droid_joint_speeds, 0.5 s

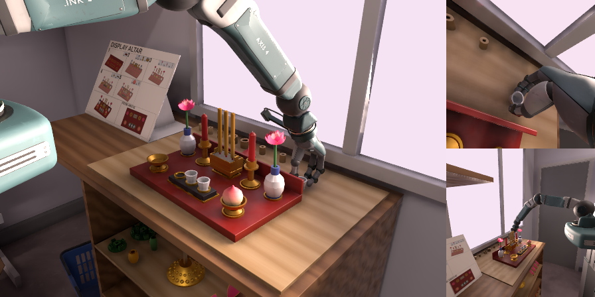R joints 31 72 66 18 0, 638 -325 35, -19 12 -97, 84 -50 -23, 28, tips 16 25 125, 24 67 126, 7 68 125. Torso joints 828. Base. Camera -196 -553 509, 80 43 -42, 48 -88 1

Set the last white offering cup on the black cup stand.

[0.00, 0.00, 0.00, 0.00, 0.00, 0.91, 0.000, 0.005, 0.000, 0.000, -0.008, -0.001, 0.000, -0.014, 0.000, 0.000, 0.000, 0.000, 0.000]
